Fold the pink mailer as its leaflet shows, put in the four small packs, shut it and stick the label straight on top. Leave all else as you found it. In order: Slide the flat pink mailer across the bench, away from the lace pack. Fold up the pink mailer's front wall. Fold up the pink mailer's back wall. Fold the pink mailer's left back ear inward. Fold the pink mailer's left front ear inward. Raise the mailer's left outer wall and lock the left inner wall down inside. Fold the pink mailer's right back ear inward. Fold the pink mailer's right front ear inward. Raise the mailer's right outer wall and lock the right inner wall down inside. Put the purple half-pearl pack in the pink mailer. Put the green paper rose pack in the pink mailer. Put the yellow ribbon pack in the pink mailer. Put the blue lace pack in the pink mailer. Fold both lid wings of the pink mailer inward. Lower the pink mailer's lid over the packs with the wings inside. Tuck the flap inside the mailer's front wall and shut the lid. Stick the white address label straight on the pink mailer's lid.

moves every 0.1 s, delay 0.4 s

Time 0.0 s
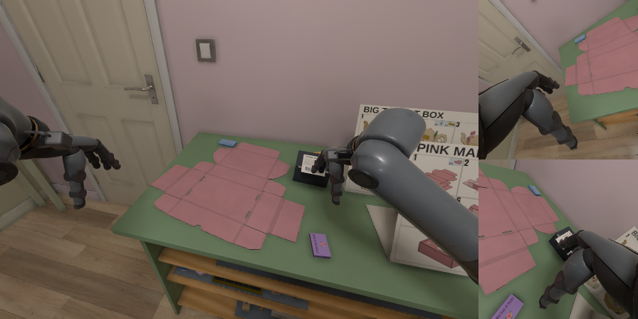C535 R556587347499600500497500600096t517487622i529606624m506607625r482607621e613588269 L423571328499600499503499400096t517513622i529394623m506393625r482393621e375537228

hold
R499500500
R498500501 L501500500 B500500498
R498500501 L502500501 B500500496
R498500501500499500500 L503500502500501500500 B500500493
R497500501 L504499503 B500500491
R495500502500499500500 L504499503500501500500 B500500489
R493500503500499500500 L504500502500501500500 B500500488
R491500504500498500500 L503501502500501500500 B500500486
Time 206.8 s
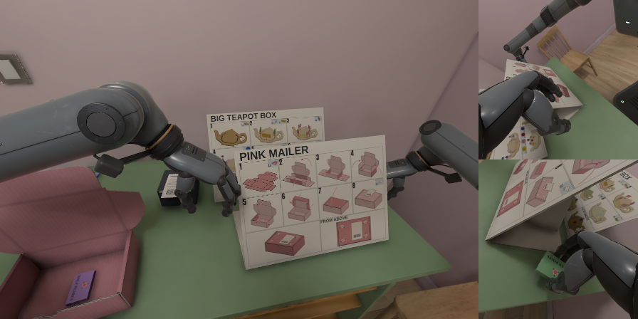C535 R614616368499600501406499534044t517515624i526575625m506575625r485575621e614565280 L484576316500600499400500498050t517486623i527420625m506419624r484420621e385545274

R507483469500518501500
R505485467500518501500
R503489474500514500500
R501495488
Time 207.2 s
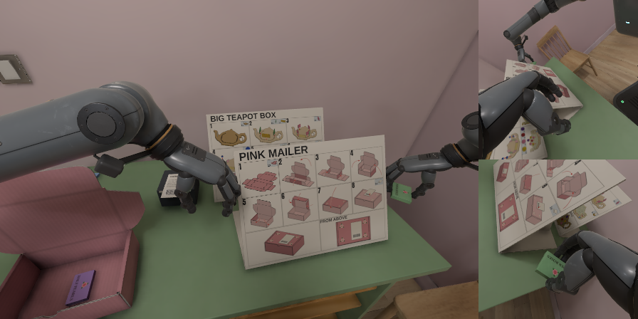C535 R622603358500600501418499557044t517515624i526575625m506575624r485575621e622556264 L484576316500600499400500498050t517486623i527420625m506419624r484420621e384545274

hold
R501501501499500501500
hold
hold
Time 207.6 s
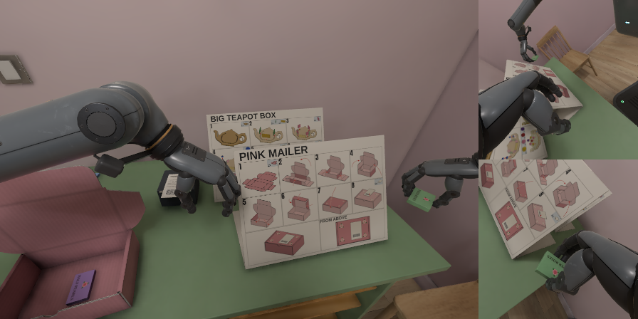C535 R624598347500600501433499574044t517515624i526575625m506575624r485575621e624538246 L484576316500600499400500498050t517486623i527420625m506419624r484420621e385545275

hold
hold
R500500500
hold
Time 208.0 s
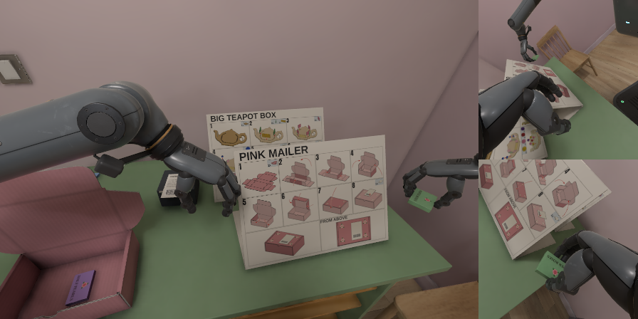C535 R624598346499600500433499575044t517515624i526575625m506575624r485575621e624537245 L484576316500600499400500498050t517486623i527420625m506419624r484420621e384545274

hold
hold
B496500501
B488500504
R500499498 B479500507
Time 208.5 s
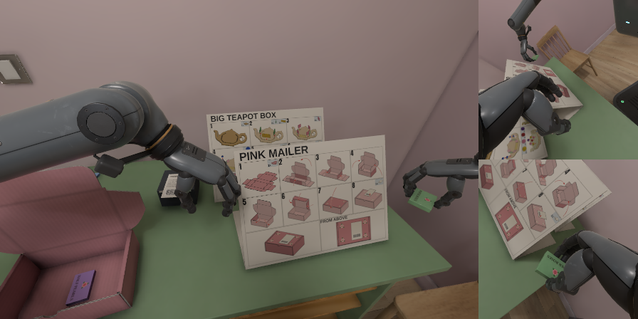C535 R624598346499600500433499575044t517515624i526575625m506575624r485575621e624537245 L484576316500600499400500498050t517486623i527420625m506419624r484420621e384545274

B471500512
B464499516
B457499518
B450499518
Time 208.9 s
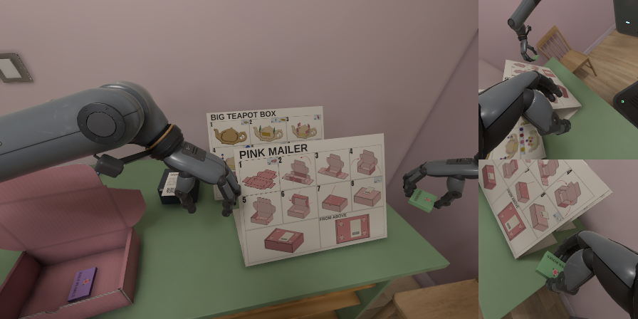C535 R624598346499600500433499574044t517515624i526575625m506575624r485575621e624537245 L484576315500600499400500498050t517486623i527420625m506419624r484420621e385545274

B445499518
R501499498501500500500 B440498520
R500499499 B437498521
R499499500 B433498521
